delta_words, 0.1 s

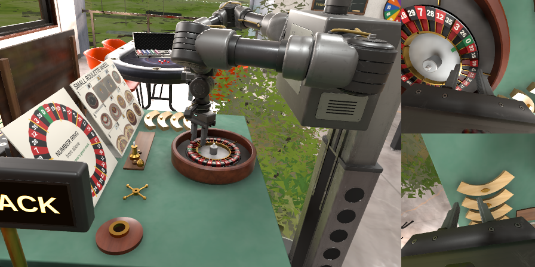R -18 439 1262, 0 100 0, -2 0 -100, 41. L 24 498 941, 0 100 0, -73 0 69, 36. Base. Camera 557, 3 45 89, 100 -6 0

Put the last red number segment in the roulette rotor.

R right 0 L down 2 close 36 B500500500
